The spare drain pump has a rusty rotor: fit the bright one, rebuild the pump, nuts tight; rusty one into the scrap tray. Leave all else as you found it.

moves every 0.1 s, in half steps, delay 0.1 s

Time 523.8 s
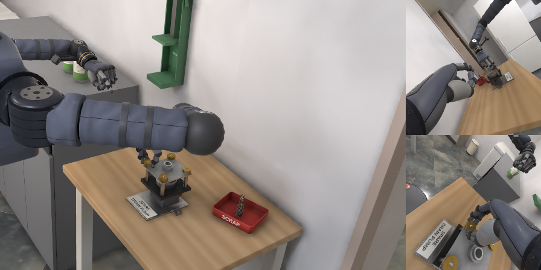C530 R484709563501600500433500574017t515531624i524563626m506562625r490542556l478541551e515629476 L441692630543577454448564557000t532422595i529391621m506460564r490462559l478463555e340665633

R499498502502538501500
R499498502502534501500e492448522
R499498502500532500500t504520494r500501500e489438534
R497498501498530499500
R496498499499532502500e502514489
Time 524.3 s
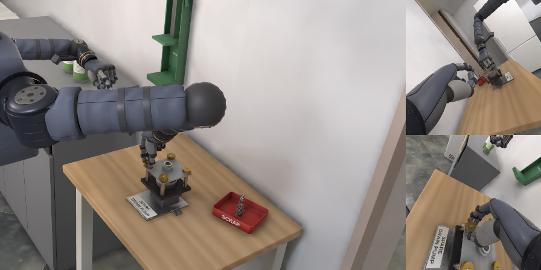C530 R484709563500600500469500595017t515530624i524563625m506562625r490542556l478541551e513613480 L441692630543577454448564557000t532422595i529391621m506460564r490462559l478463555e340665633

R496498499499548502500
R498498499500566500500
R498498499500580500500e506578485
R499498502500594500500
R499498502500604500500t505518494m499492497e498556549
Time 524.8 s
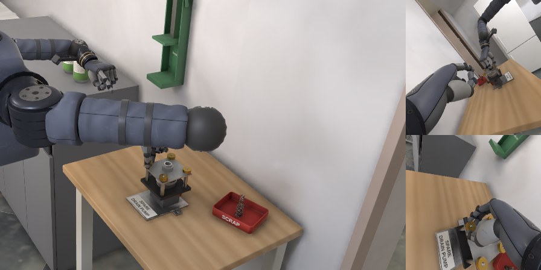C530 R484709563499600500525501597017t514531624i524563625m506562625r490543556l478541551e515631476 L441692630543577454447563557000t532422595i529391621m506460564r490462559l478463555e340665633

R499498502500608500500i499490497
R499498502498608499500i499491497e486538597
R499498502498608499500t505518494m500493497
R501498503498608499500i498491497e472544593
R499498502498608499500e469516595
